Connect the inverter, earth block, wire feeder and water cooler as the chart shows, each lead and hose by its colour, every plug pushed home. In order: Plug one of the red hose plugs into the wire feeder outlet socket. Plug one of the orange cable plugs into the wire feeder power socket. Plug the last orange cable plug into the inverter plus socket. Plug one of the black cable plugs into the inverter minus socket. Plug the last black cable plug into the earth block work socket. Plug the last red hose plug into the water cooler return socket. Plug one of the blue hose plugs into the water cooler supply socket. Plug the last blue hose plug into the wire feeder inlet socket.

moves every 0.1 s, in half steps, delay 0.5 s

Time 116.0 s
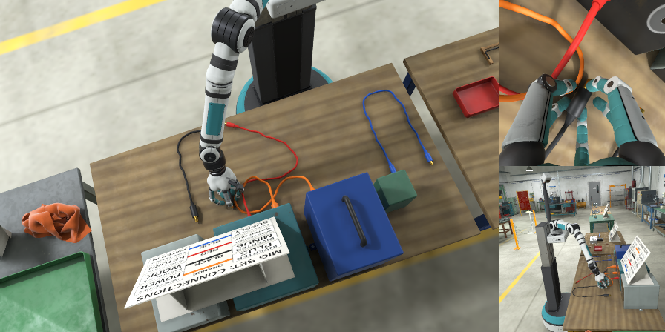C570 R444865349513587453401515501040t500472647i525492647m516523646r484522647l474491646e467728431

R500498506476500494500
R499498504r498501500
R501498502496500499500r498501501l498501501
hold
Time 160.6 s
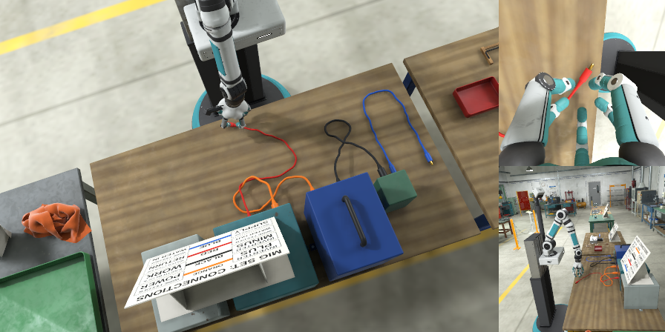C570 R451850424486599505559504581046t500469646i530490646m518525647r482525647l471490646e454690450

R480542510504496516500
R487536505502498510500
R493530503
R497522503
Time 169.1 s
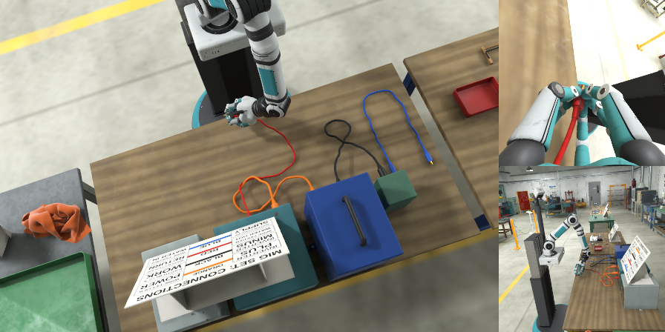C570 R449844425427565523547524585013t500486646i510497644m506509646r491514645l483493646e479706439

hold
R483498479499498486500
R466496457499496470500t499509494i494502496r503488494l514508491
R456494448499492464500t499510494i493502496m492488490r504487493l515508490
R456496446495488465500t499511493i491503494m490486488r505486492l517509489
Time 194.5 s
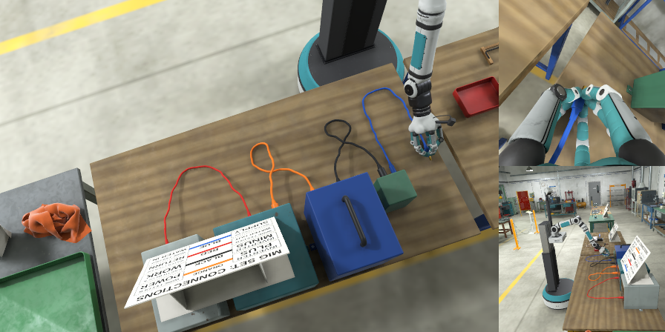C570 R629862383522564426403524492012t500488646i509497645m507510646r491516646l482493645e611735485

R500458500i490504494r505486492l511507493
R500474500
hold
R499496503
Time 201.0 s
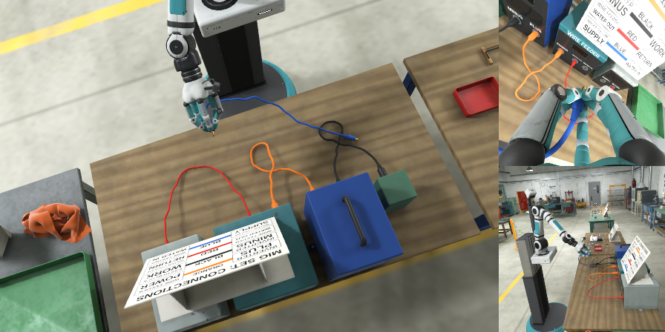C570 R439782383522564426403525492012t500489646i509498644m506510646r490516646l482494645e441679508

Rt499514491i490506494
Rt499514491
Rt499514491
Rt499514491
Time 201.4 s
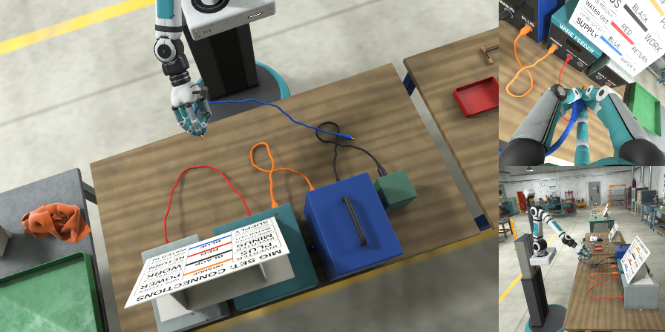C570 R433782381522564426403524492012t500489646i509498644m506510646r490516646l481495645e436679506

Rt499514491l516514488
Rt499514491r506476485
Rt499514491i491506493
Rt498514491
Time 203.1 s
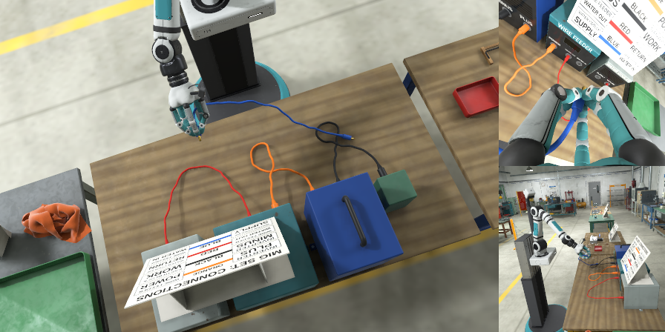C570 R429782380522563426403524492012t500489646i509498645m506510646r490516646l481495645e435679504

R399506466494500500500t498514491m492482488
R404514462493500498500t498514491
R411526459495500498500t500514492i483504488m489484487r511483488l518505489
R443548453496500500500
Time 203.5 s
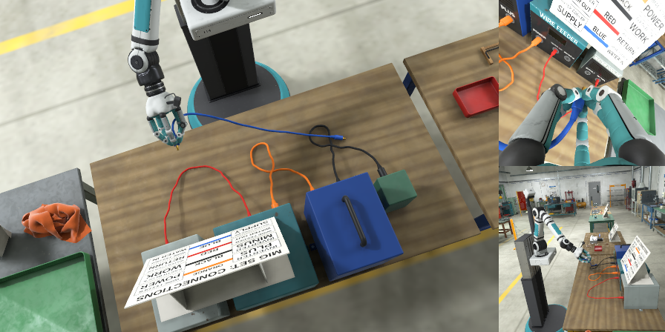C570 R409783373523560424404525491012t500489646i509498645m506510646r490515646l481495645e428682493

R484572448494500500500
R517584449493500498500
R531588454493500498500
R537588456494500500500
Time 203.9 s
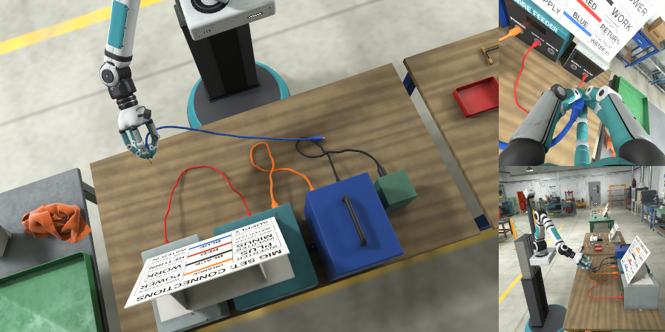C570 R388786364524557421404526489012t500489646i509498645m506510646r490515646l481494645e416689482

R541588456494500500500
R542586458495502498500
R542586458495502498500
R541586456494500500500
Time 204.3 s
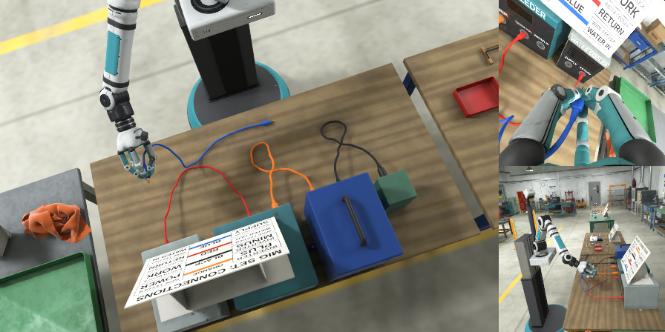C570 R388804352525553419404527488011t500489646i508498644m506510645r491515646l482493645e409700467

R540586454494500500500
R538582449493500498500
R537574445495500498500
R530560445496500500500
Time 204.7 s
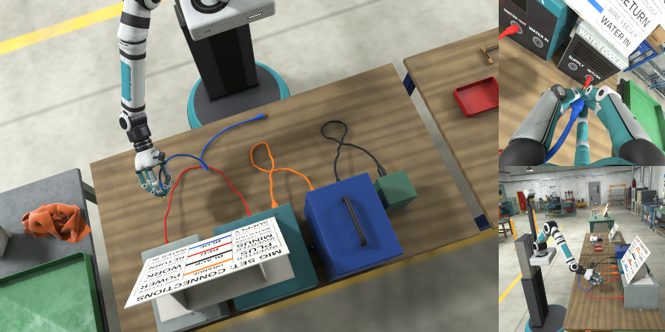C570 R396823342525550417405527487011t500488646i508498644m506510645r491515646l482493645e408714453

R526546445496500500500
R520534452
R516524459497500499500
R510512477
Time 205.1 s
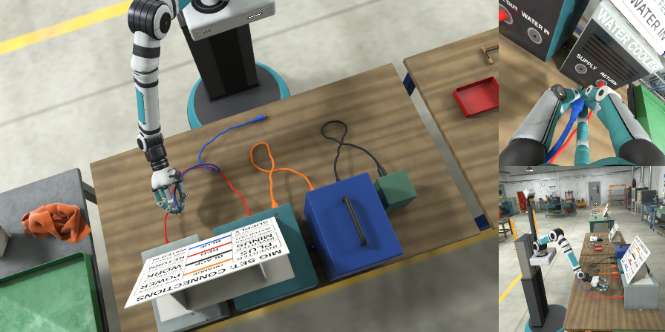C570 R404841330526546415405528486011t500488646i508498644m506510645r490515646l482493645e410731442

R506504493
Rt500513492i486504490m491485489r510484490l516507491
Rt500510494i490503493m493488492r507488492l512505493
hold
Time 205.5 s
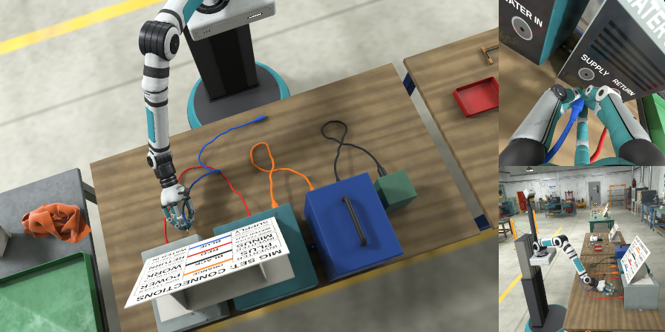C570 R408850319527544414405528485011t500489646i508498644m506510645r490515646l482493645e412744436

hold
R503496501r507488493
hold
R503496501
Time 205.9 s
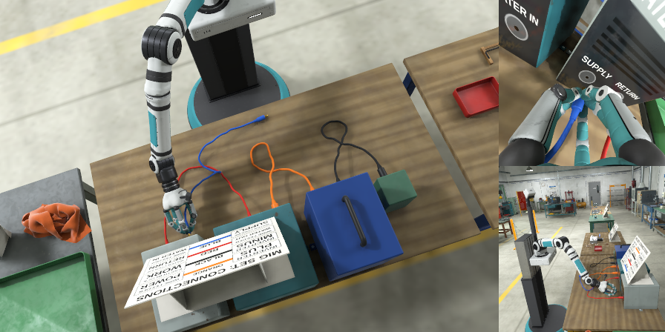C570 R409851318527544414405528485012t500488646i509498644m506510645r490515646l482492645e412746436

hold
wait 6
R501498497496498500500
R503498492493494498500
R504500488493494498500
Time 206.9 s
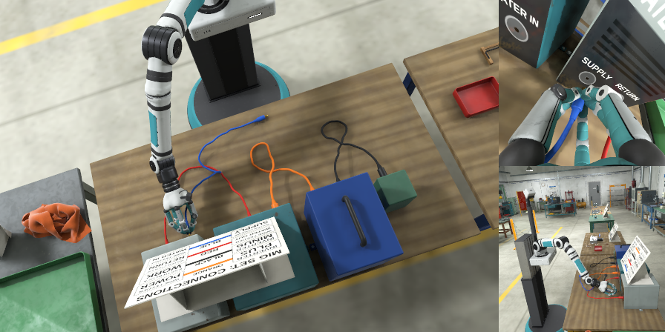C570 R409851318527544414405528485012t500488646i508498644m506510645r490515646l482492645e412746436

R504500488491494499500
R504498488
R503496490
R503496490
R504498494
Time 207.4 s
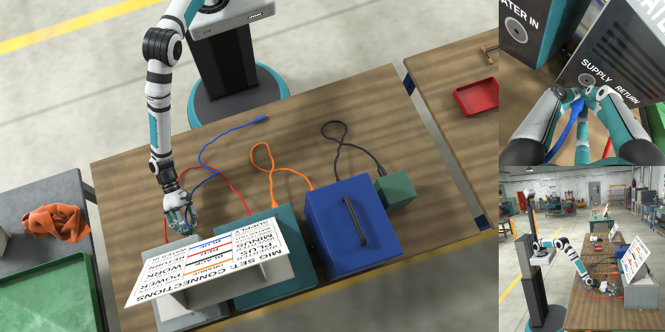C570 R410851316530541414406528481012t500488646i508498644m506510645r490516646l482492645e412749435

R504498494
R503496492
R504498494
R502498495
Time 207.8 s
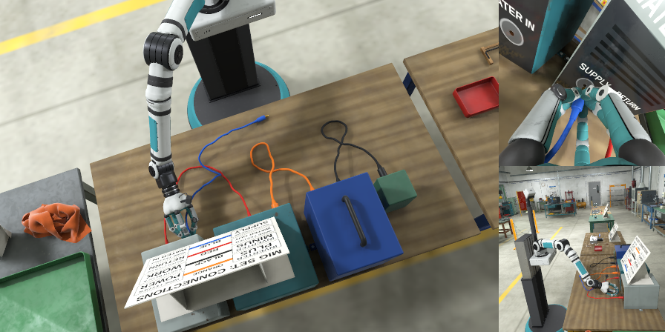C570 R410851313531538413406528479012t500488646i508498644m506510645r490516646l482492645e412752434

R503496492
R503496492
R505496490t500511493i488504492m492487490r509486491l513507492
R505496490t500513493i486504491m491485489r510484490l515507491
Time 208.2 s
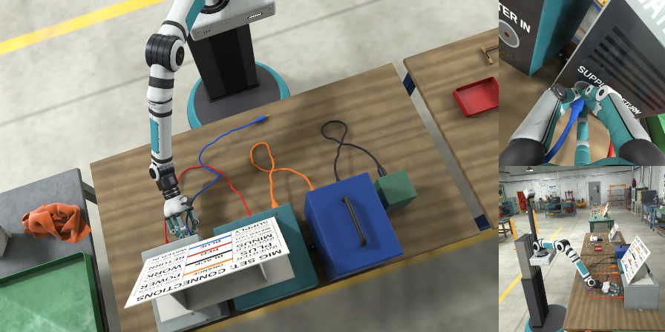C570 R411851311531538413406528479012t500488646i508498644m506510645r490516646l482492645e413753434

R504496488t500514491i484505489m490483487r511483488l517508489
R505496485
R506498483
R508498482t500514492l517508490
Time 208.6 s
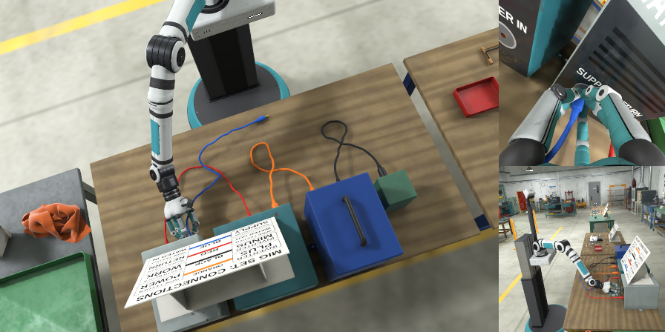C570 R411851310531538413406528479012t500488646i508498644m506510645r490516646l482492645e413755434

R506496487
hold
R503496497
R501496504
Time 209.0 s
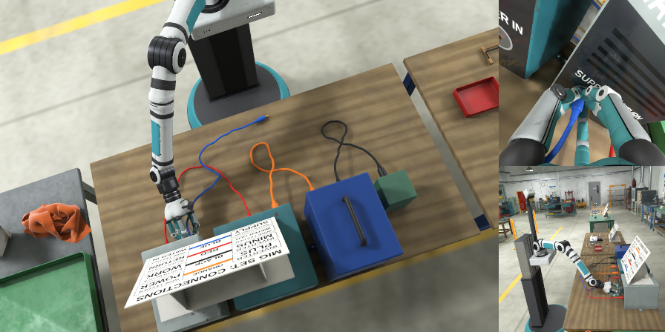C570 R412851308531539413406528479011t500489646i508498644m505510645r491515645l483492645e413757433

R498498507
R499498509
R499496509
hold
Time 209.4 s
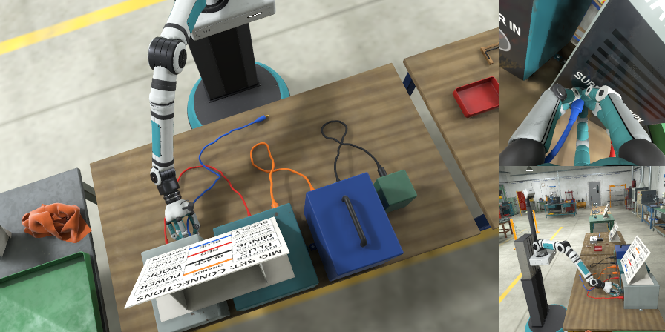C570 R412851308531539413406528479011t500489646i508498644m505510645r491515645l482492645e413757433

hold
R499498509t500511493i487504491m492486490r509484490l515507491
Rt500502496i498500497m498495495r503492495l507505495
Rt500490500i511496502m506506500r497501500l497501500
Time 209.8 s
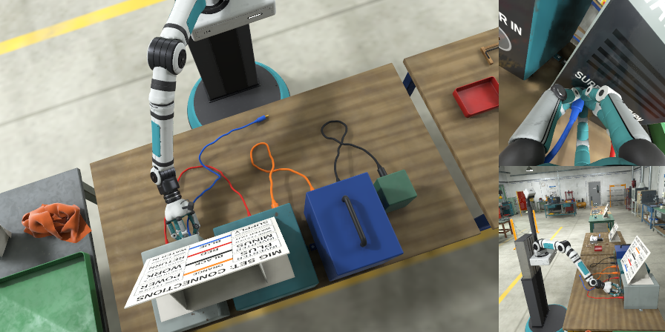C570 R412851308531538413406528479011t500489646i508498644m505510645r491516645l483492645e413756433

Rt500487501i515494503m509510501r494504501l494500501
R499496509t500487502i515495503m509511502r494505501l493501501
Rt500493501i509497502m506507502r495504501l494501501
Rt500498500m502503501r498502500l495500501
Rl497500501
R498498507i503499501r501499500
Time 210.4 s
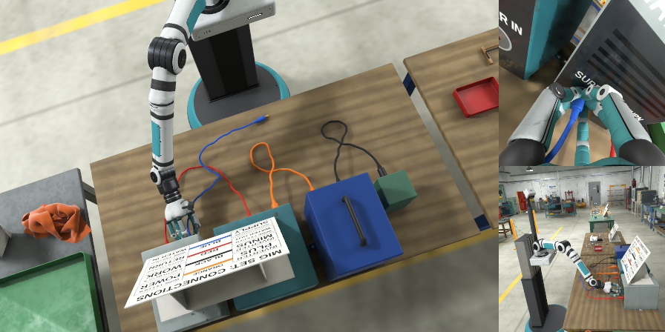C570 R412851308531538413406528479017t500484645i512496644m508512644r490517646l481492645e413755433

R496496517
R492492529i501500500m500499500l500500501
R489490538l501500500
R486482548
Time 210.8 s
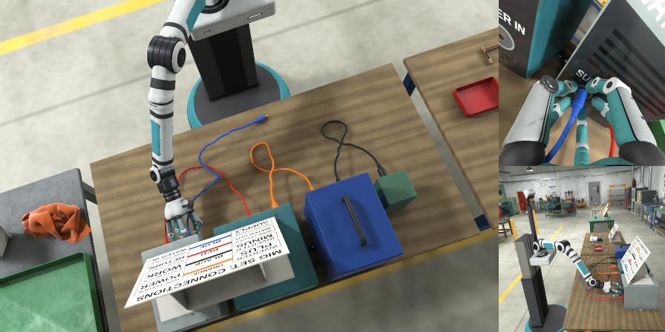C570 R411851309531538413406528479035t500474647i522493646m515521646r485521647l475492647e413755434

R482468554l502500499
R481456557
R481450557
R483448551l501501500
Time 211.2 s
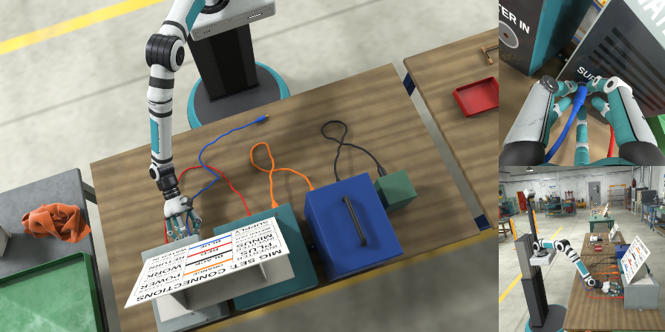C570 R410850313531538413406528479034t500475646i524492647m515521647r485520647l474492647e412750435

R485452544
R491464531l501500500
R495482515
hold
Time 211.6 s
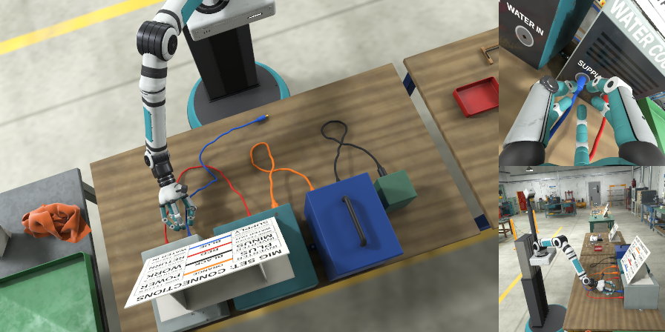C570 R406843325531538413406528479034t500475646i524492646m515520647r485520647l475492647e409737440

hold
hold
R516498526503488507500t500497500i503499500m502503500r498504500l496499500
R534498549506476515500t500494500i505498500m503505500r496505500l494498500
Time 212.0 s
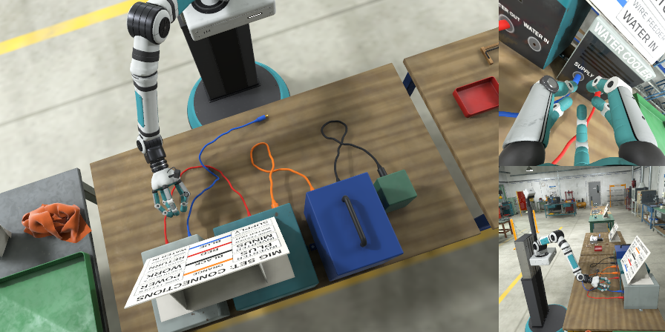C570 R403834333531538413406528479034t500475646i524492646m515520647r485520647l476492647e407729444

R545498562508470521500t500495500
R549498567509466524500m502503500r498503500
R556498573508460527500
R560500578508458527500
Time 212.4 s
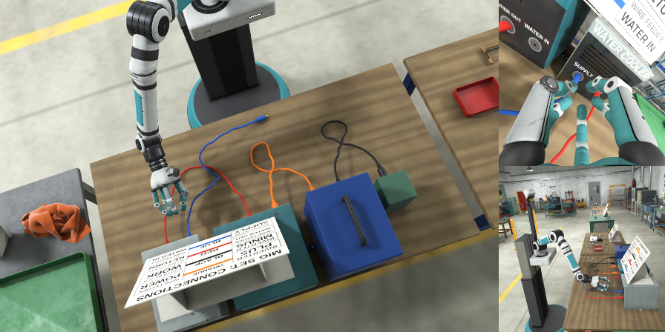C570 R403835333532539413406527478034t500475646i524492646m515520647r485520647l476492647e407728444

R561500581511458528500
R562500583511458528500
R561500581511456528500
R563500581511456528500
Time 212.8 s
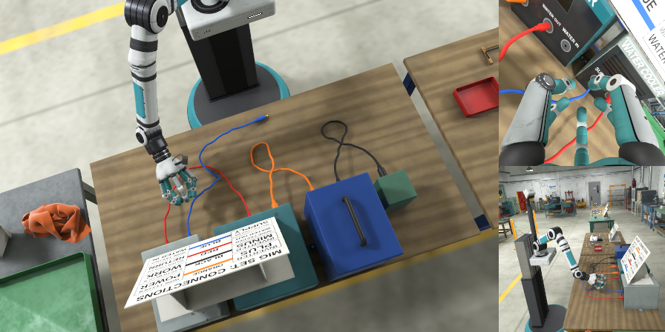C570 R413835347543549425410514458045t500469646i529490646m518525647r482525647l471490647e409719449

R563498581511458528500
R564500583512458530500
R561500581512456530500
R563500581511456528500
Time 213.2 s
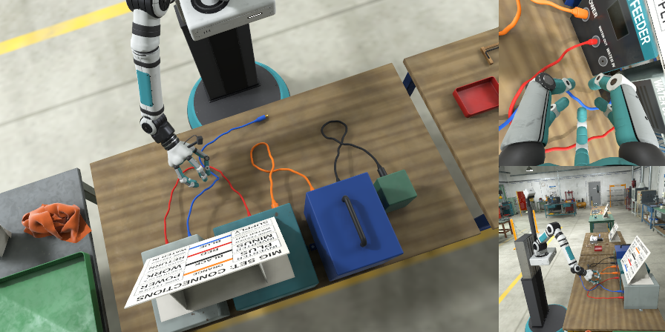C570 R426836365552564443426500433046t500469646i529490646m518525647r482525647l470490647e415710454

R564500583511458528500
R564502583511458528500
R563502581512458530500
R563502581512458530500
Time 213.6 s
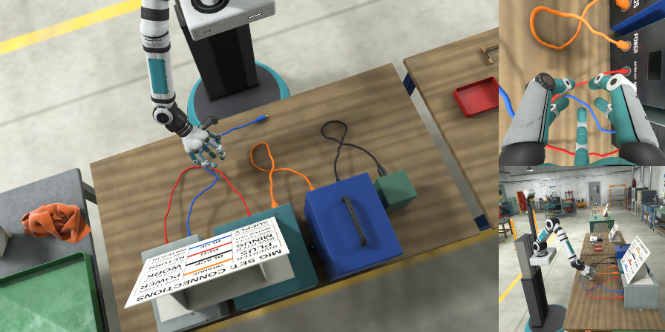C570 R439837383551579465451493413046t500469646i529490646m518525647r482525647l470490647e424701460

R562504577511460528500
R556510573511462524500
R548520563509466522500
R540530553508470521500
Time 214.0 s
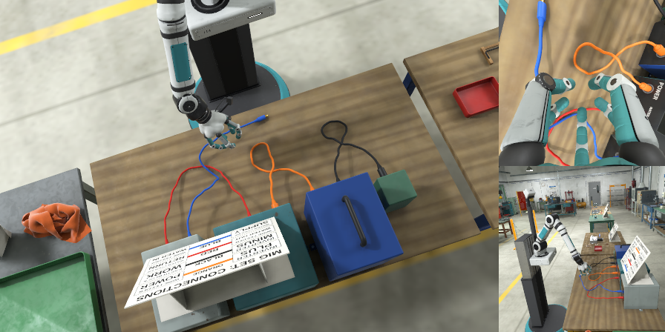C570 R452838401540590486483492402046t500469646i529490646m518525647r482525647l470490647e434695466

R532538543506478515500
R523540532504486509500
R512526519
hold
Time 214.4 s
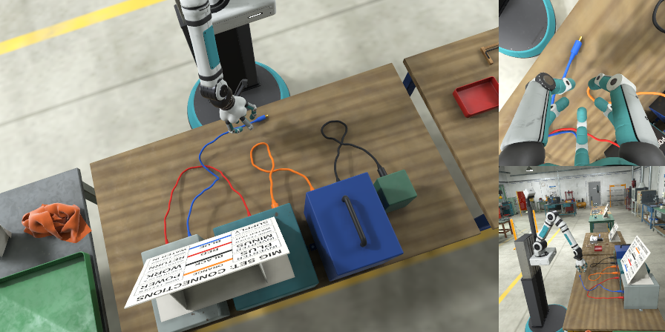C570 R465840418523597502513499401046t500469646i529490646m518525647r482525647l470490647e445692470

hold
hold
hold
hold
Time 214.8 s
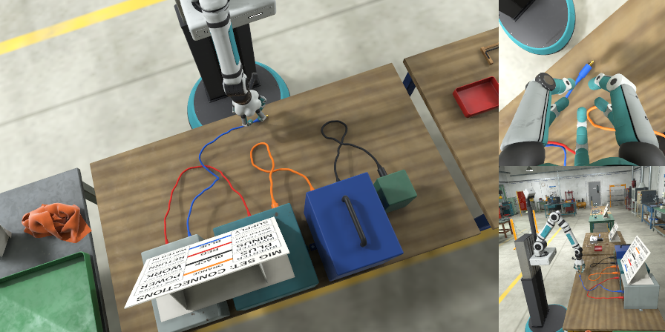C570 R471848426512599508527505404046t500469646i529490646m518525647r482525647l470490647e452696466

hold
R496498501
R496500501
R496500501
hold
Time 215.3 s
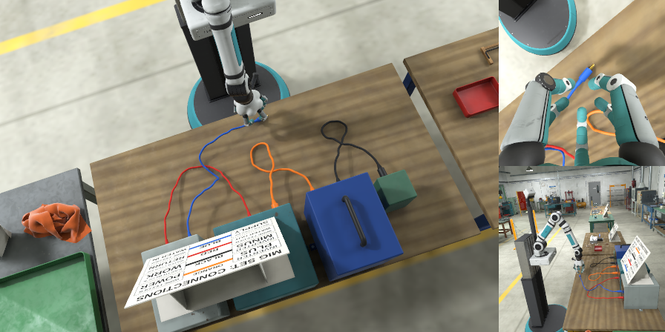C570 R471849426512599508527504404046t500469646i529490646m518525647r482525647l470490647e452696466

hold
R507516506500504500500
R513534512500508500500
R518546512502510499500
R518548512499510498500
R513546510499508498500
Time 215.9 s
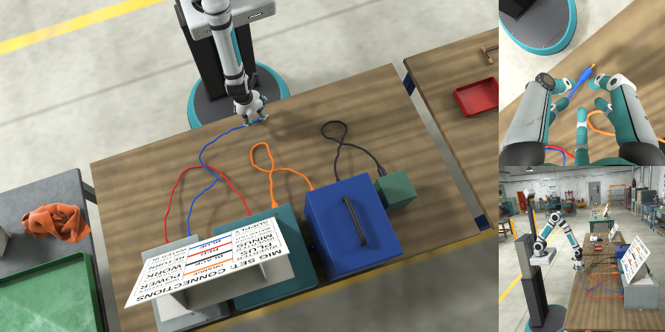C570 R471849426512599508527504404046t500469646i529490646m518525647r482525647l470490647e452696466

R505540507500506500500
R501532502
R499524503
R499516503
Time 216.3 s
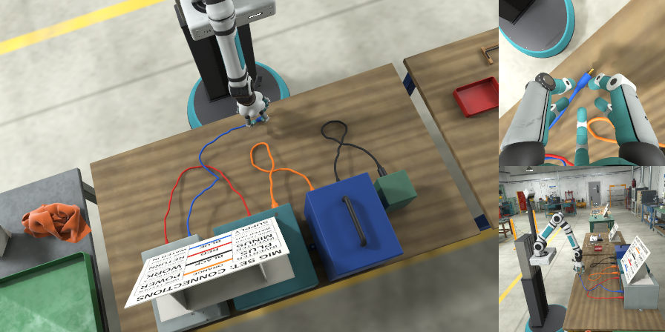C570 R474857428513599508521505402046t500469646i529490646m518525647r482525647l470490647e456701460

R498508501
hold
R498502501
hold
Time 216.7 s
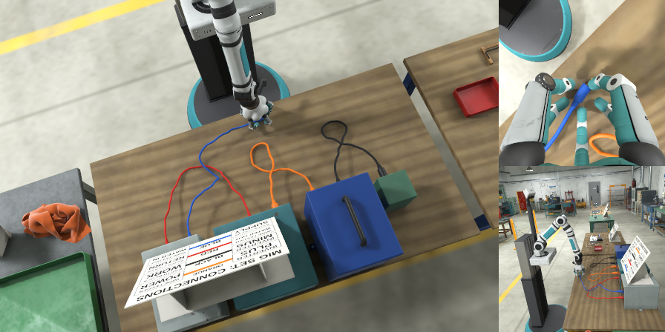C570 R476865429513599508518505402046t500469646i529490646m518525647r482525647l470490647e458707455

hold
Rt500501500i499501500m499499500r500499500l500501500
Rt500505500i496502500m497496500r502497500l504502500
hold
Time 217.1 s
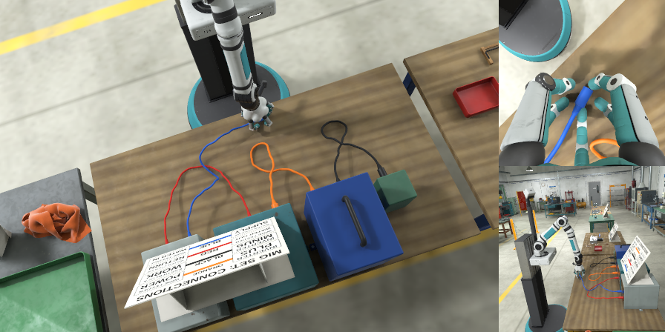C570 R475867429513599507518505402045t500469646i529490646m518525647r482525646l471490646e458708454

Rt500505500i495501500m497496500r502497500
Rt500504500i496501500m497496500r502497500l504502500
Ri496501500r502497500
Rt500503499i496501499m498496498r502497499l503501499
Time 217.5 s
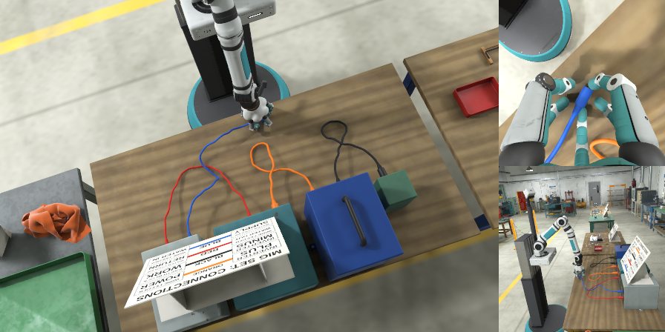C570 R475867429513599507518505402043t500471646i529491646m517524647r483524646l472490646e458708454

Rt500503499i495502499m497496498r502497499l504501499
Rt500503499r502497499
Ri497501499l503501499
R496498501501500497500t500498501i501500501m502502502r500500501l499500501
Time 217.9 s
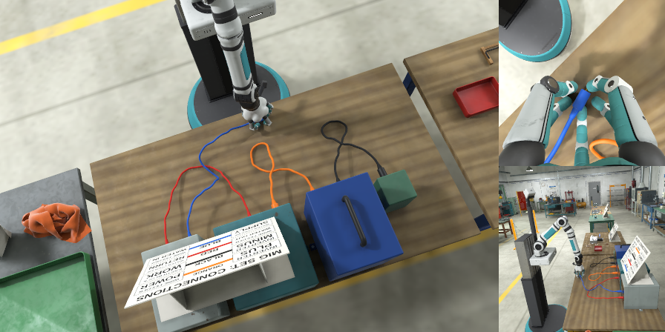C570 R476867429513599507518505402032t500476647i524492646m514519647r485520646l477492646e458708454

R494498502507500484500m502503502
R491496499513500473500r499501501
R490496497517500466500r499501501l498500501
R492494497518500463500r498501502
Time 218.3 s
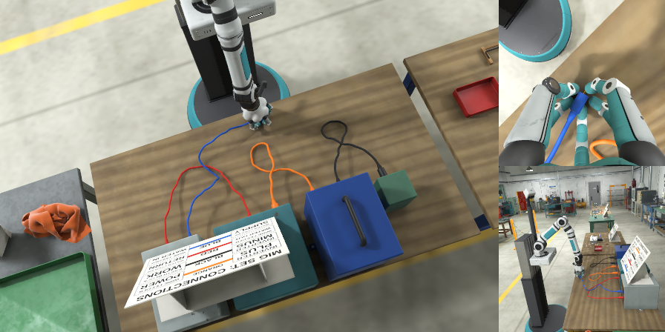C570 R476867429513599507518505402025t500480645i521493646m511516645r487518645l480493646e458708454

R493496498518500463500l498500502
R493496498517500466500
R491498499517500466500r498501501l498500501
R490498497519500465500
